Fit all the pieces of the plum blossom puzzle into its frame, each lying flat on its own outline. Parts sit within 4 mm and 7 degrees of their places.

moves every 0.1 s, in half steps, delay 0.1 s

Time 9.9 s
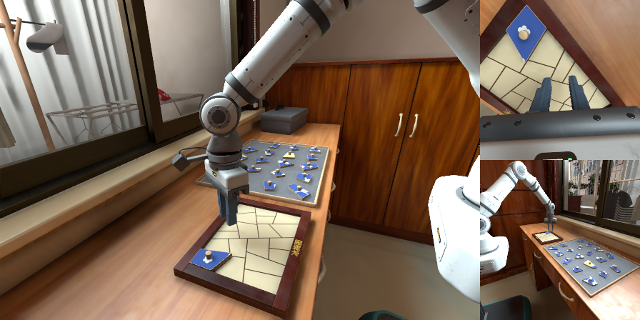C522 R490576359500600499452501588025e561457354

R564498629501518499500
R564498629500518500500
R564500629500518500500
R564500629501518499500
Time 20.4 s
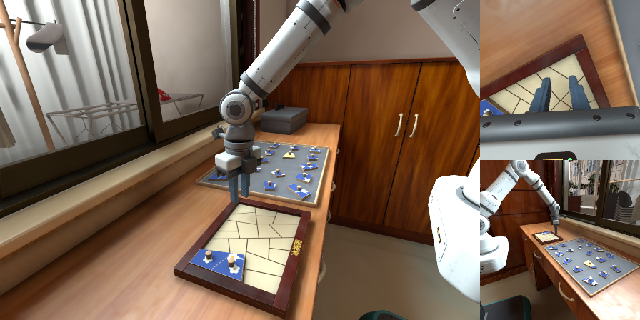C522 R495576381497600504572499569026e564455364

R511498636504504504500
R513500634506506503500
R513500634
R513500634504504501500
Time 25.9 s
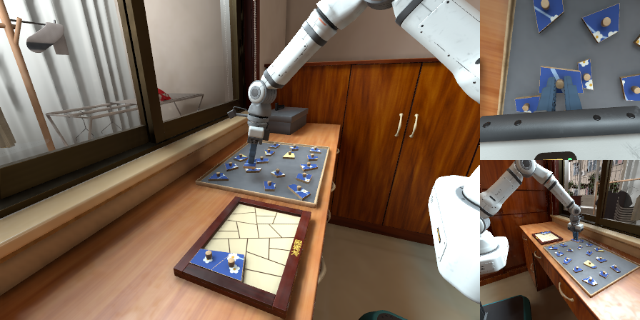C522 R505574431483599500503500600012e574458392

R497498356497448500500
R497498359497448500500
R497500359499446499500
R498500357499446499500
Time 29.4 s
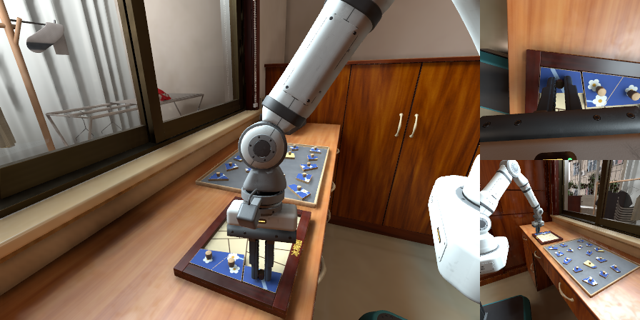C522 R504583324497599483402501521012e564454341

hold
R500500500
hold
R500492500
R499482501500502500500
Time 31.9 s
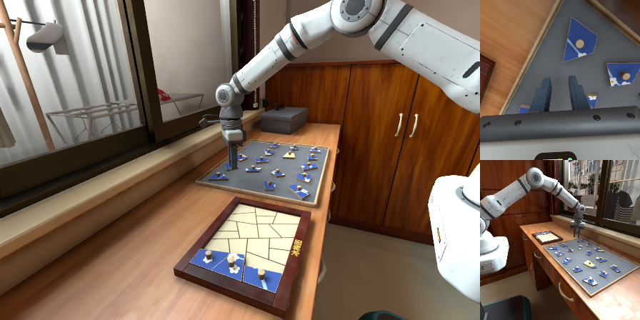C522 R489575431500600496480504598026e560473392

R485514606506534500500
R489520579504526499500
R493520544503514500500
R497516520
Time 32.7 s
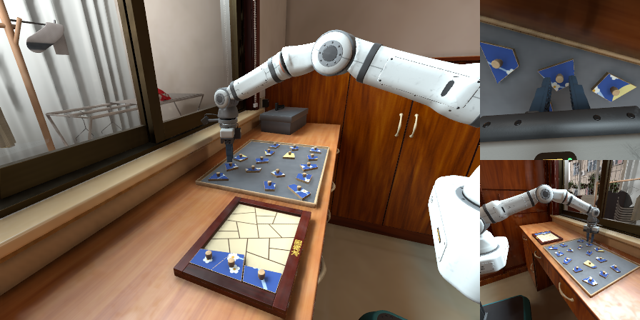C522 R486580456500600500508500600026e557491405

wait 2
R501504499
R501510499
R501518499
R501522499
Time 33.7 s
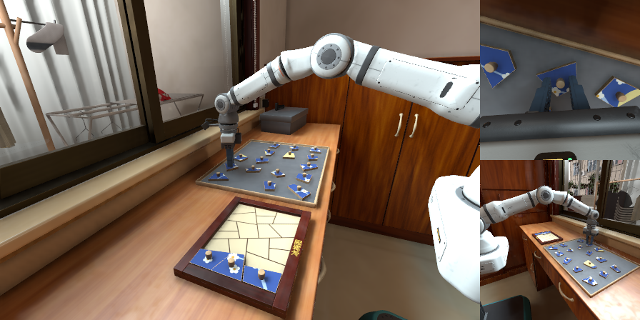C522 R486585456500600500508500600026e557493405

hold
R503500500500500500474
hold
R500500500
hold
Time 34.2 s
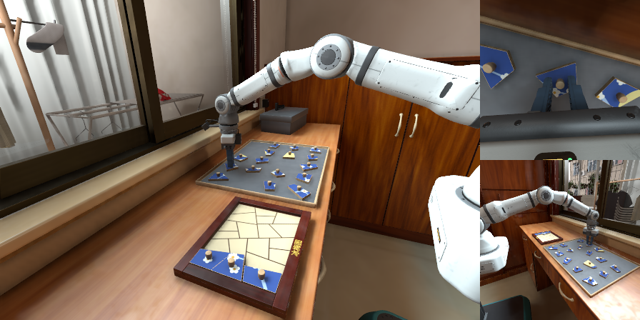C522 R486586456500600500508500600018e557493405

hold
hold
R500498500
R500490500
R501480499
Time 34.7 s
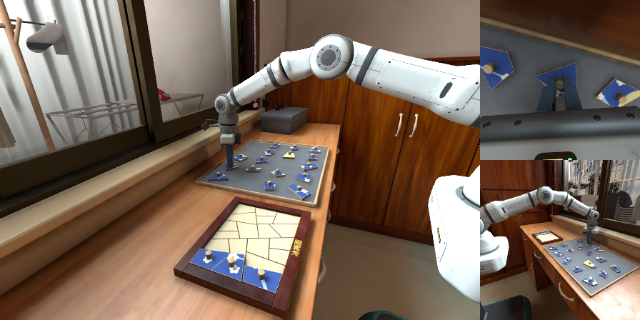C522 R486585456500600500508500600011e557494405

R501468490500496500500
R501460476500492500500
R499456448500484500500
R499460419500476500500
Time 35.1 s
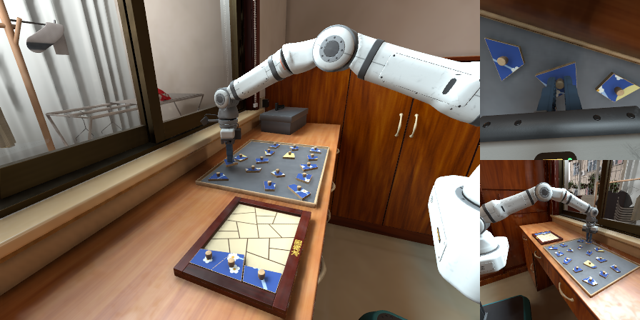C522 R486579453500600500504500600011e557489403

R497472393500466500500
R496484377499462499500
R497494370499460499500
R497498370499460499500
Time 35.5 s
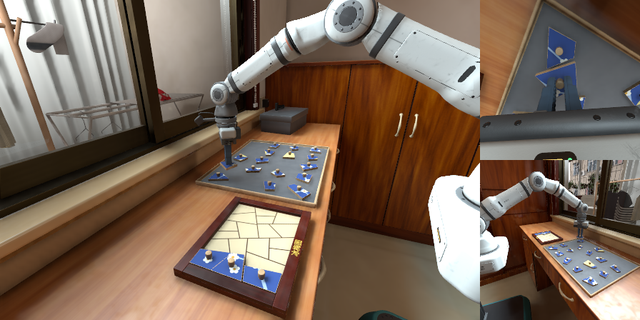C522 R485574434500600501484499599011e558475392

R497498370500458500500
R496498368500458500500
R496500368499458501500
R497500370497460500500
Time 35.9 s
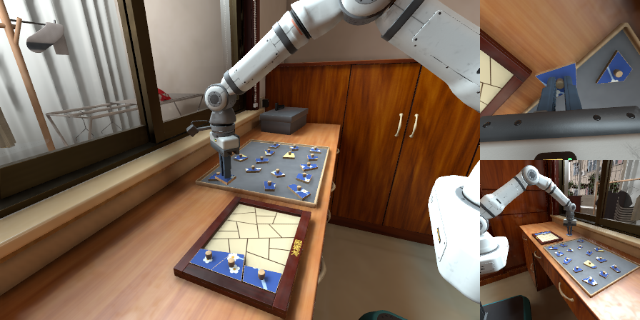C522 R484574405500600501453499588011e558466379

R498500371499460499500
R496498371499460499500
R496498368500460500500
R496498371499460501500
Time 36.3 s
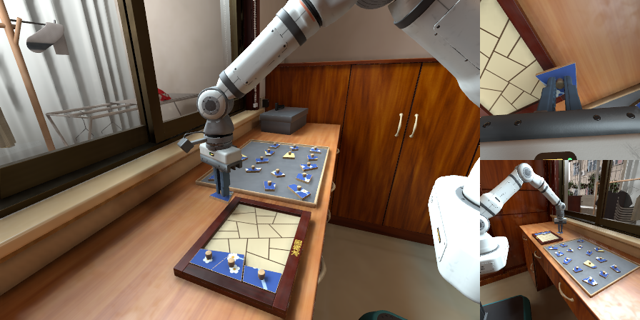C522 R484574382500600500433500574011e558462366

R498500374499460501500
R497502384499462499500
R496506405499470499500
R496512431499478499500
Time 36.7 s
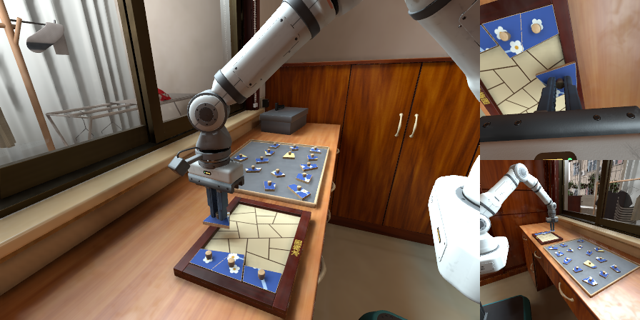C522 R483574357500600500415500553011e558460353

R500522463499488501500
R501526484
R501526496
R500518500
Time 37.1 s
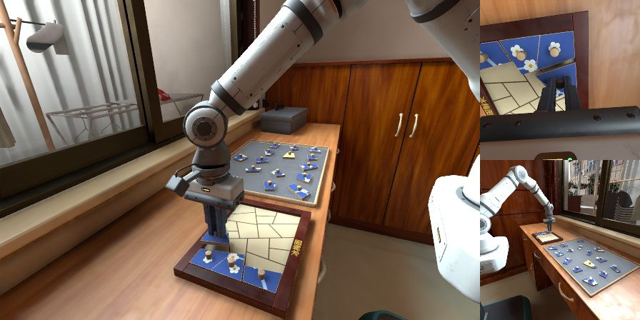C522 R483579347500600500410500544011e556462348

R500510500500500500500
hold
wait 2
R499500501
R500502503
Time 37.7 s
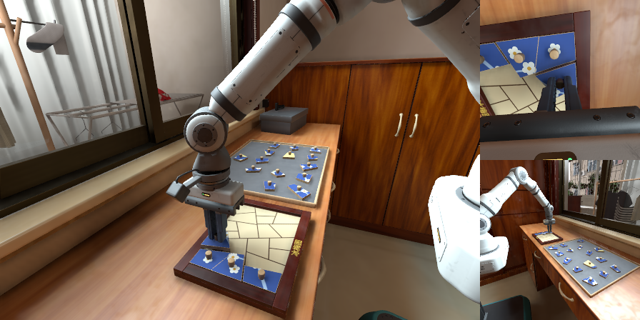C522 R483581347500600500410500544011e555463348

R500506503
R501510501
R500510500
R499510499
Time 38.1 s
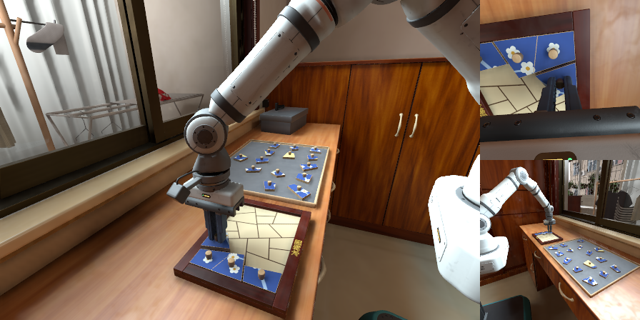C522 R483582347500600500410500544011e555464348

R497508500
R497506500
hold
hold
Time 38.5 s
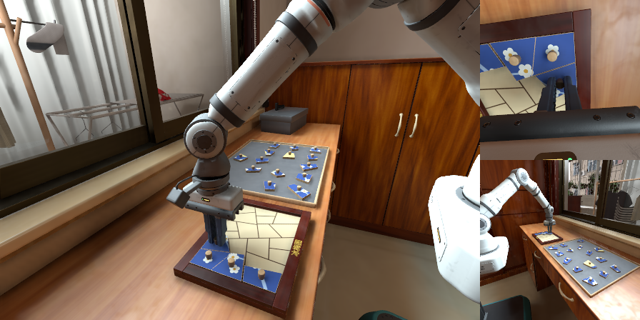C522 R482584347500600500410500544011e554465348

R499502501500500500515
hold
hold
R501500499
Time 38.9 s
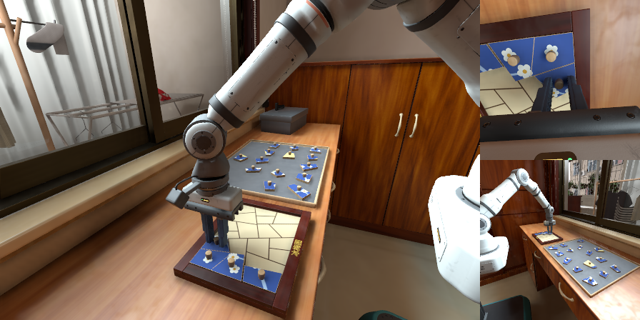C522 R482584347500600500410500544026e554465348

R501494499
R501486499
R501476504
R504466516
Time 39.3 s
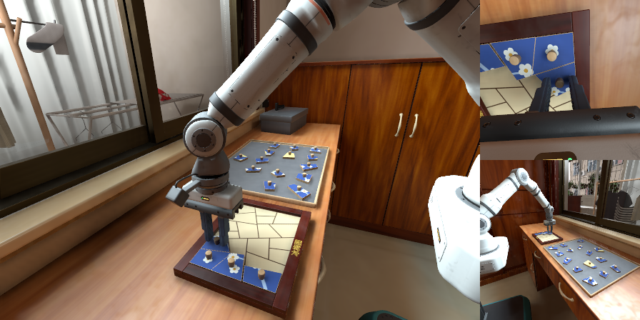C522 R482583347500600500410500544026e554465348

R510466538
R520472565
R527482592500498500500
R534492613
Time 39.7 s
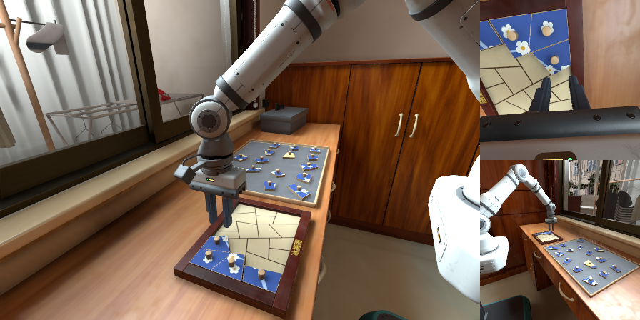C522 R485576356500600500410500544026e558460352

R537496624
R538500629
R537500627
R537500627
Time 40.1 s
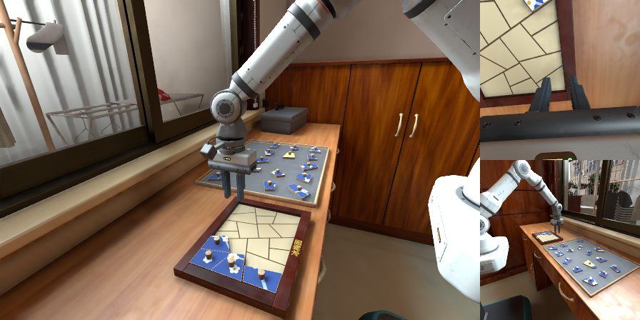C522 R492576381500600500410500543026e562458364

R538498629500498500500
R538498629
R538500629
R537500627
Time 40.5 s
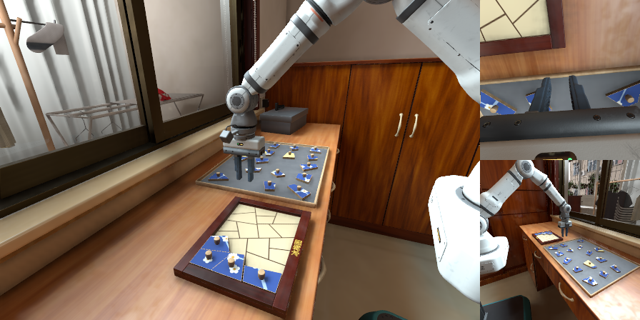C522 R500576407500600499409500542026e566458377

R537500627
R537500627
R535500629501498501500
R537500630
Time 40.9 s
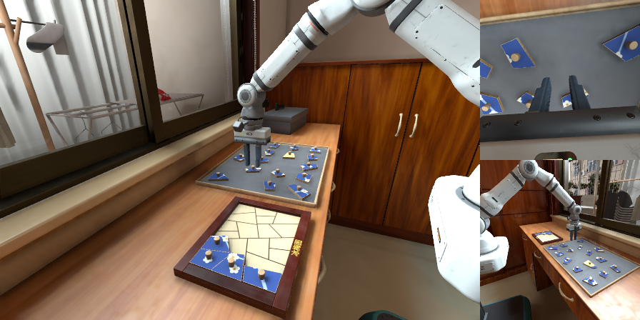C522 R507575433500600499409500542026e569461390

R537502627
R537504624
R533510609
R527518586
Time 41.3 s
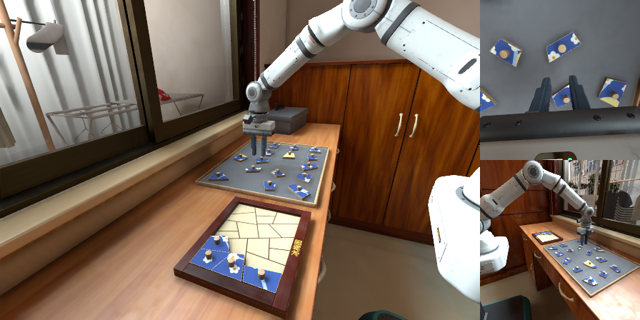C522 R515576459500600499409500541026e573468404

R516520555
R507518530
R503512511
hold
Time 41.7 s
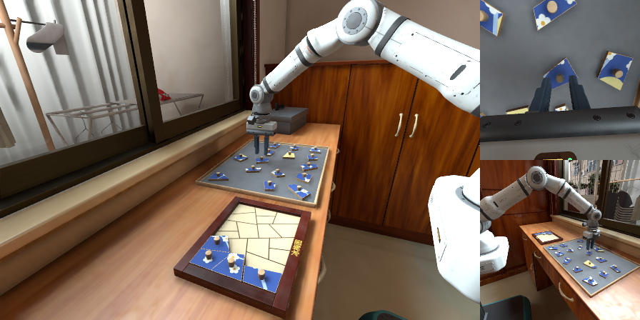C522 R517580469500600500409500541026e574474411

hold
hold
R500498500500498500500
hold
R500502500
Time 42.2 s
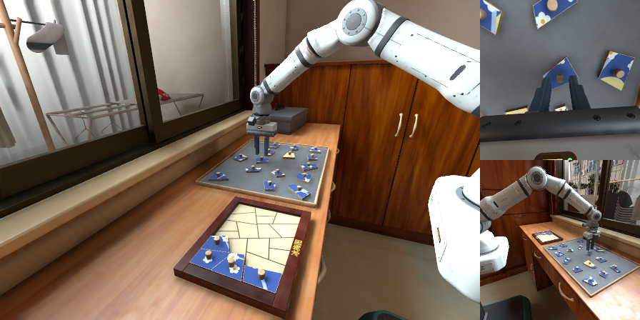C522 R518580469500600500409500541026e574475411

R500508497
R499514499
R500520500
R500520500
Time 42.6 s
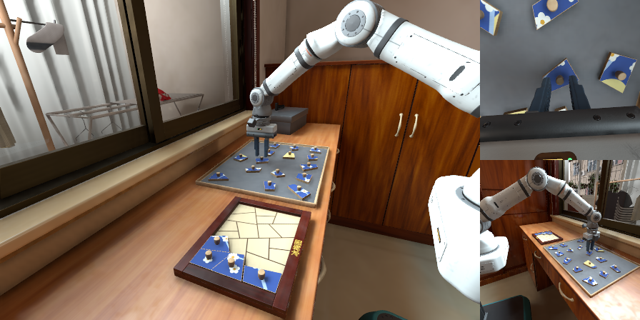C522 R517582469500600500409500541026e573475412

R501518499
R500512500
R500506500
hold
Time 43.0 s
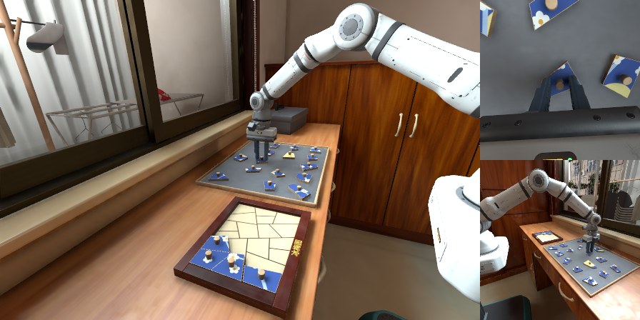C522 R517586469500600500409500541026e573477412

hold
hold
hold
R500500500500500500474
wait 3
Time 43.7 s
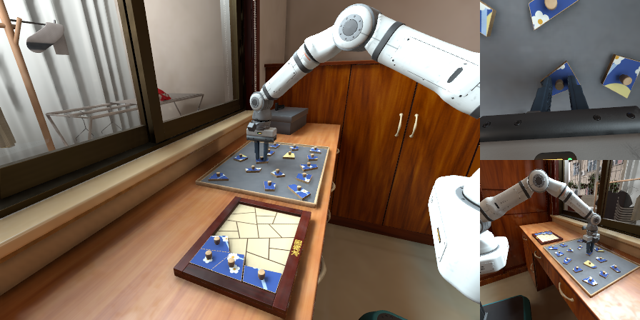C522 R517586469500600500409500541019e573478412

hold
hold
R501494499
R501486499
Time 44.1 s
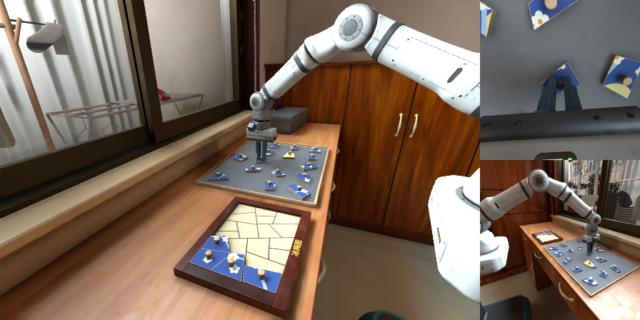C522 R517586469500600500409500541011e573478412

R500474494500502500500
R497464486500506500500
R491458463500514500500
R487456434500526500500
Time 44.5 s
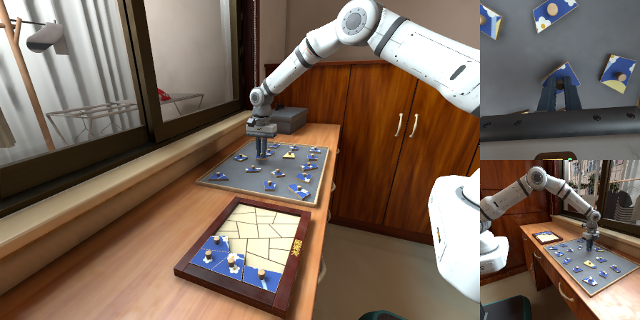C522 R517580467500600500410500543011e573475411

R483466404500536497500
R477478384500544497500
R474492373499548499500
R474498370500548500500
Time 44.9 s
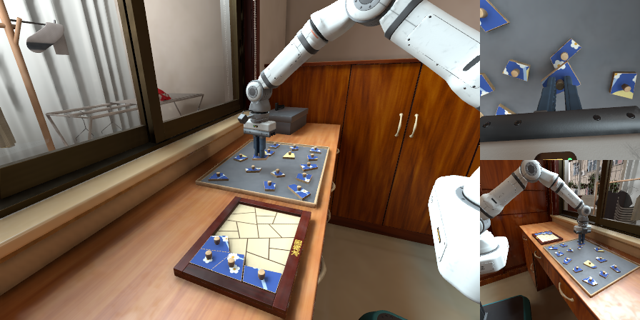C522 R513574447501600500424500565011e573464400

R476498369500548500500
R474498370500550500500
R474498370499550499500
R474500370499550499500
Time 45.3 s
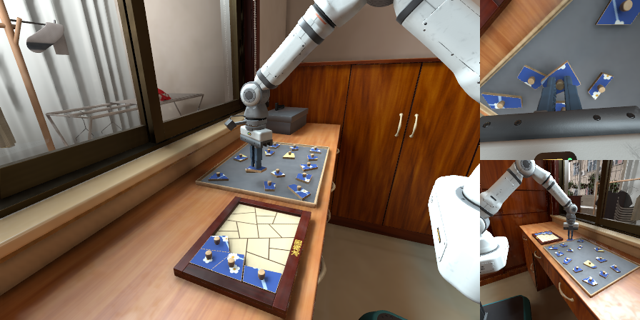C522 R508574421500600501451499587011e571457387

R474500370500550500500
R474500370500550500500
R474500370499550501500
R474500370499550501500
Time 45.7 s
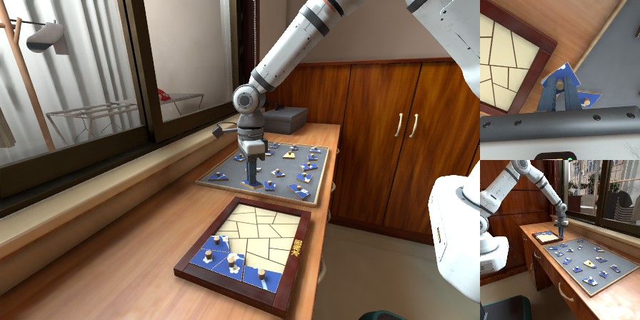C522 R503574395501600501483499599011e568454373

R473498371500550500500
R474498370499550499500
R474500373499548499500
R476500377500548500500
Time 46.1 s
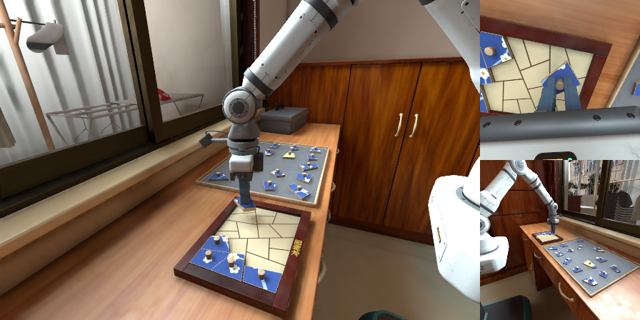C522 R498574368501600500518500598011e566453360

R479502394500542500500
R483510418499532501500
R490518448499520501500
R496526476
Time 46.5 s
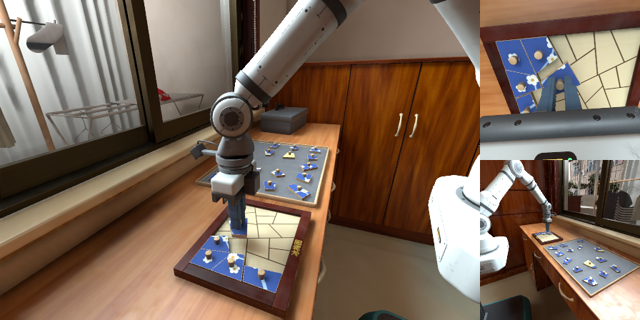C522 R494576349500600500543500591011e563454350

R497524492500504500500
R500522500
R500514500
hold
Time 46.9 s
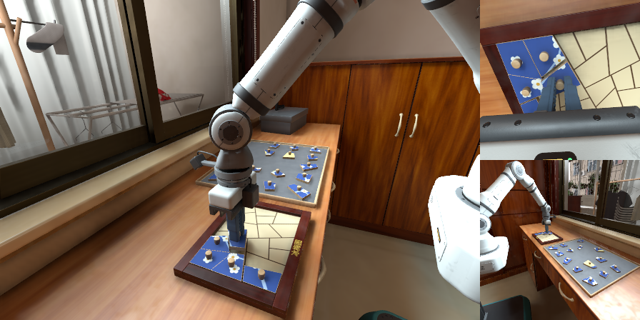C522 R493580347500600500545500589011e561457348

hold
hold
R500500500499500501500
R500504500499500504500
R501506501
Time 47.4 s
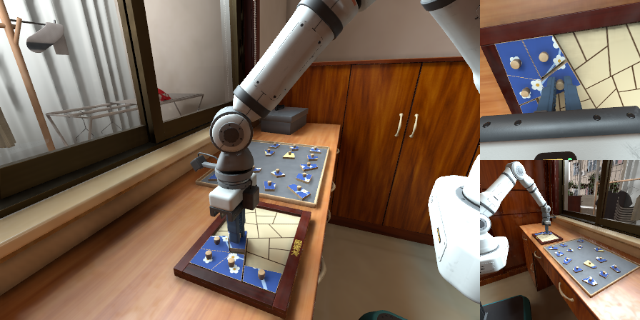C522 R493581347500600500545500589011e560457348

R501508501
R500510500
R499510499
R499508499
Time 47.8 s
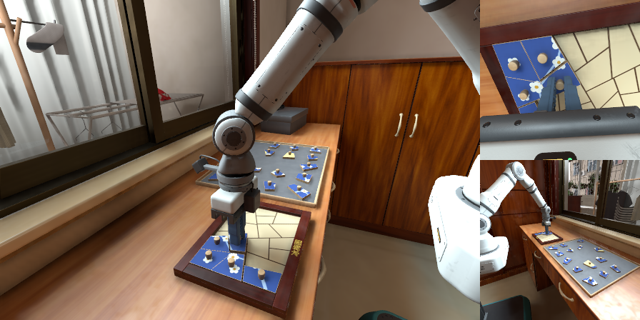C522 R493583347498600499545501589011e560458348

R499506499
hold
R500502500
R500502500
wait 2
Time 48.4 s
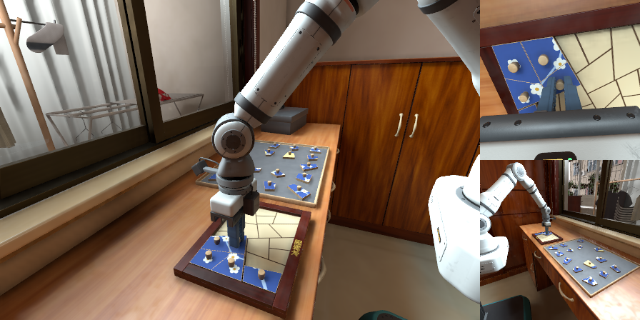C522 R493584346498600500545501589011e559459348

R500502500500500500515
hold
hold
hold
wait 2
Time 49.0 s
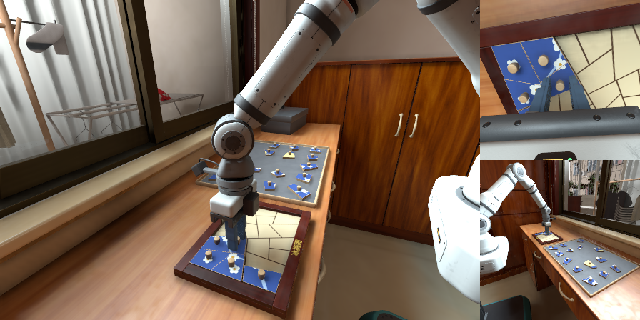C522 R493584346498600500545501589026e559459348

R500494500
R500486500
R504476504
R510466513500498500500
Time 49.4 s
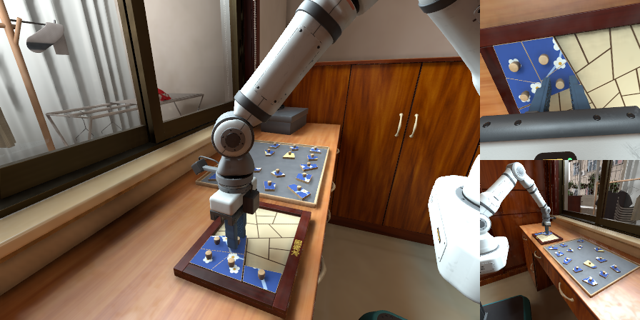C522 R493582347498600500545501589026e560458348

R525464531500494500500
R544470552500492500500
R562482576500488500500
R576492593500486500500
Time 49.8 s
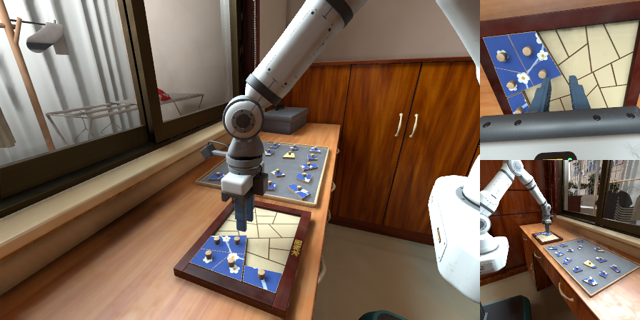C522 R499576354498600500541501591026e565453351

R585498605501484499500
R588500605501484499500
R588500605500484497500
R586500606500484497500
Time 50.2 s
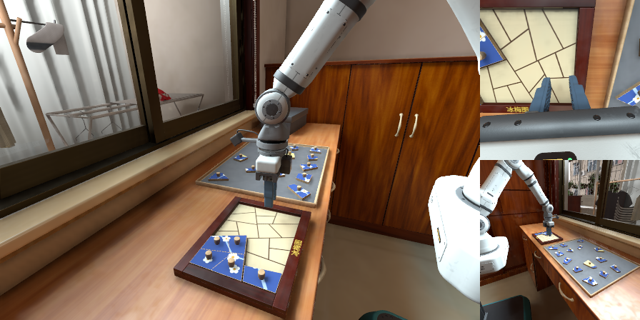C522 R516576375498600500531501595026e574446361

R586502606501484499500
R584504603501484499500
R575510592501486499500
R559518573501490499500
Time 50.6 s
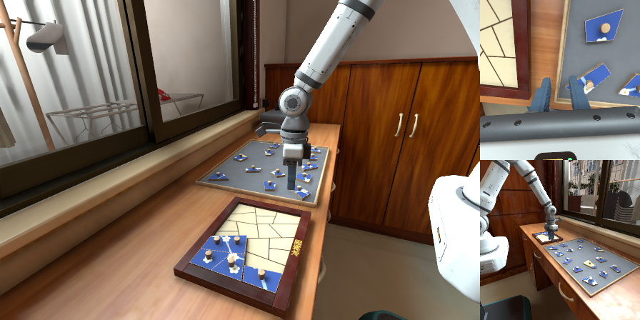C522 R533576396499600499520501598026e582443372

R540522548501492499500
R520520525
R507512510
hold
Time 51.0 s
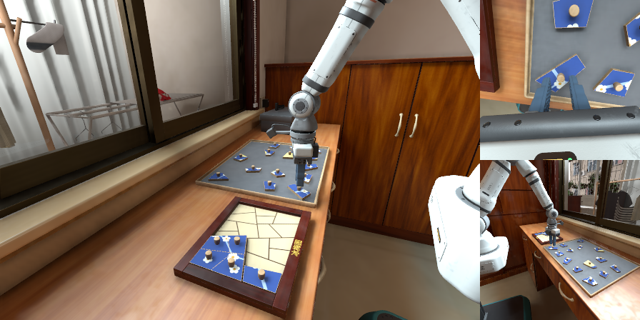C522 R540580405500600500516500599026e584444378

hold
hold
R500506500
R500512500
R500518500
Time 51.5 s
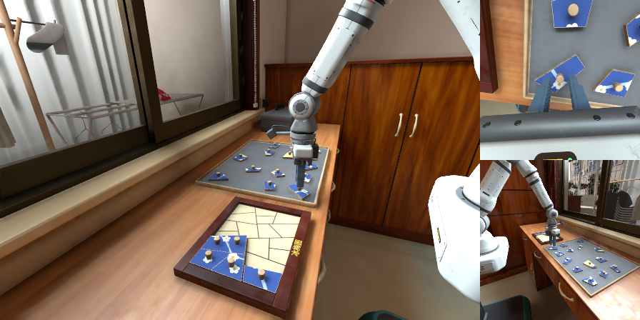C522 R540581405500600500516500599026e584444379

R500520500
R500518500
R500514500
R500508500
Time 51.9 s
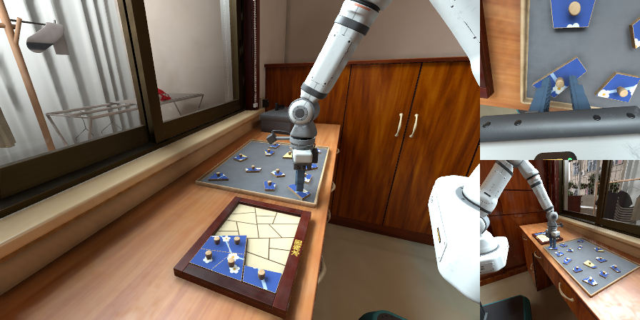C522 R540584405500600500516500599026e581446380

hold
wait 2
R500500500500500500474
hold
hold
